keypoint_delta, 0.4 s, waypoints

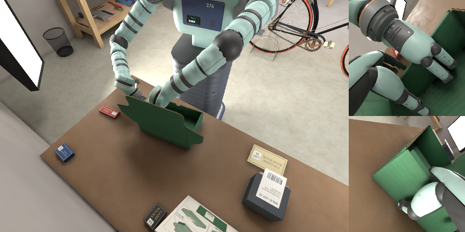R -153 746 521, 0 99 -11, 90 -5 -44, 4, tips 12 32 101, 18 48 102, 3 50 102. L -171 702 468, -8 99 -15, 89 0 -45, 55, tips 13 7 104, 13 -85 105, 5 -37 59. Base. Camera 761, -4 83 56, 100 5 0

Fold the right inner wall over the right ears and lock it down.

R500510499507500499499500503t503520491i499492496m500499499 L501518499498499504506500500t500501500i500500500m501500504
